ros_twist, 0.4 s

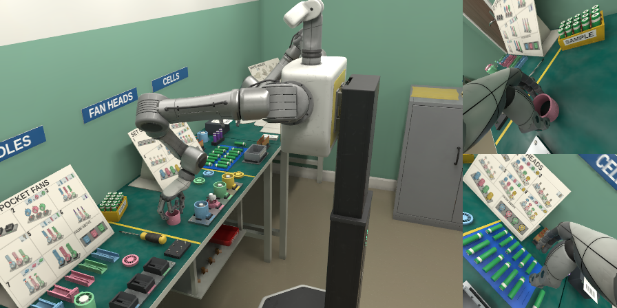R 573 -499 168, 0 0 -100, 96 26 1, 56, tips 13 15 134, 25 87 136, 7 87 136, -11 43 71. L 527 184 38, 0 0 -100, -50 -87 0, 48, tips 13 -19 134, 26 -83 136, 7 -83 135, -11 -43 68. Base. Camera -234 1318 863, 37 -84 -40, -92 -39 -4

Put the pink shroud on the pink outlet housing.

right_twist: {linear: {x: 0.000, y: 0.000, z: 0.000}, angular: {x: 0.00, y: 0.00, z: 0.00}}
right_gripper: {position: 0.056}
right_thumb: {thumb_x: 0.000, thumb_y: 0.000, thumb_z: 0.000}
right_index: {index_x: 0.000, index_y: 0.000, index_z: 0.000}
right_middle: {middle_x: 0.000, middle_y: 0.000, middle_z: 0.000}
right_ring: {ring_x: 0.000, ring_y: 0.000, ring_z: 0.000}
left_twist: {linear: {x: -0.017, y: -0.026, z: 0.125}, angular: {x: 0.01, y: 0.00, z: 0.42}}
left_gripper: {position: 0.033}
left_thumb: {thumb_x: 0.001, thumb_y: -0.003, thumb_z: 0.000}
left_index: {index_x: 0.000, index_y: 0.003, index_z: -0.001}
left_middle: {middle_x: 0.000, middle_y: 0.002, middle_z: 0.000}
left_ring: {ring_x: 0.000, ring_y: -0.002, ring_z: -0.010}
cmd_vel: {linear: {x: 0.000, y: 0.000}, angular: {z: 0.000}}
